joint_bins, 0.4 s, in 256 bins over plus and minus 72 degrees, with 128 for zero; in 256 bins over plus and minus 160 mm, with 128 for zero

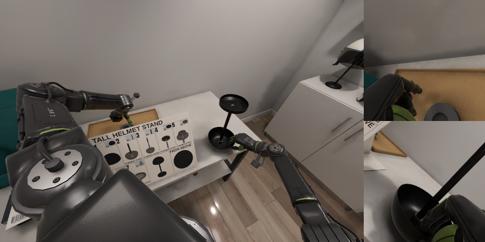R joints 48 5 -50 45 93 -47 -72, 571 69 50, 9 35 -93, 25 90 37, 0, tips 14 38 124, 23 50 124, 7 52 126, -10 43 56, -22 41 51. L joints 83 85 -120 82 54 -65 118, 317 677 78, 1 -1 -100, 19 -98 1, 71, tips 15 12 123, 15 -104 124, 6 -44 75, -10 -40 66, -21 -39 60. Torso joints 464. Base. Head 37 46. Camera 87 52 673, 55 41 -73, 60 -80 0

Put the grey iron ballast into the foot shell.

128 128 128 128 128 128 128 1 128 128 128 128 128 128 128 128 128 128 128 128 128 128 128 120 117 127 115 141 125 144 161 128 125 128 128 129 128 128 128 127 128 128 127 128 128 127 128 128 128 128 128 128
